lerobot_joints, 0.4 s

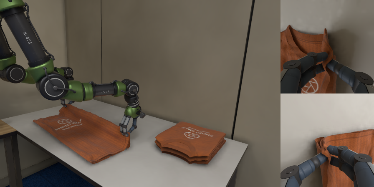R joints 7 15 75 5 -70 167, 544 -280 75, -34 -3 -94, -94 -9 34, 0, tips 0 -7 142, 12 8 144, -12 9 144. L joints 17 8 84 4 -72 168, 487 343 74, -34 -3 -94, 94 8 -34, 0, tips 0 6 142, 12 -7 144, -12 -7 144. Torso joints 721. Base. Camera -35 -1009 510, 65 72 -24, 75 -66 4
{"right_j1.pos": 7.1, "right_j2.pos": 14.8, "right_j3.pos": 74.8, "right_j4.pos": 4.8, "right_j5.pos": -69.8, "right_j6.pos": 166.5, "right_grip.pos": 0, "right_thumb_x.pos": 0.0, "right_thumb_y.pos": -7.0, "right_thumb_z.pos": 141.7, "right_index_x.pos": 11.5, "right_index_y.pos": 7.6, "right_index_z.pos": 143.8, "right_middle_x.pos": -11.5, "right_middle_y.pos": 8.6, "right_middle_z.pos": 144.2, "left_j1.pos": 16.6, "left_j2.pos": 7.8, "left_j3.pos": 84.0, "left_j4.pos": 4.2, "left_j5.pos": -72.0, "left_j6.pos": 167.9, "left_grip.pos": 0, "left_thumb_x.pos": 0.0, "left_thumb_y.pos": 5.8, "left_thumb_z.pos": 141.7, "left_index_x.pos": 11.5, "left_index_y.pos": -7.1, "left_index_z.pos": 144.0, "left_middle_x.pos": -11.5, "left_middle_y.pos": -7.3, "left_middle_z.pos": 143.8, "t1.pos": 721.2, "forward.pos": 0.0, "left.pos": 0.0, "turn_left.pos": 0.0}

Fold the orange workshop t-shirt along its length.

{"right_j1.pos": 6.9, "right_j2.pos": 17.2, "right_j3.pos": 68.3, "right_j4.pos": 5.3, "right_j5.pos": -64.7, "right_j6.pos": 166.3, "right_grip.pos": 0, "right_thumb_x.pos": 0.0, "right_thumb_y.pos": 15.4, "right_thumb_z.pos": 128.0, "right_index_x.pos": 11.5, "right_index_y.pos": -10.3, "right_index_z.pos": 134.7, "right_middle_x.pos": -11.5, "right_middle_y.pos": -10.3, "right_middle_z.pos": 134.7, "left_j1.pos": 16.0, "left_j2.pos": 10.2, "left_j3.pos": 77.9, "left_j4.pos": 3.9, "left_j5.pos": -67.6, "left_j6.pos": 168.1, "left_grip.pos": 0, "left_thumb_x.pos": 0.0, "left_thumb_y.pos": -16.0, "left_thumb_z.pos": 127.3, "left_index_x.pos": 11.5, "left_index_y.pos": 11.1, "left_index_z.pos": 134.8, "left_middle_x.pos": -11.5, "left_middle_y.pos": 10.9, "left_middle_z.pos": 134.7, "t1.pos": 721.2, "forward.pos": 0.0, "left.pos": 0.0, "turn_left.pos": 0.0}
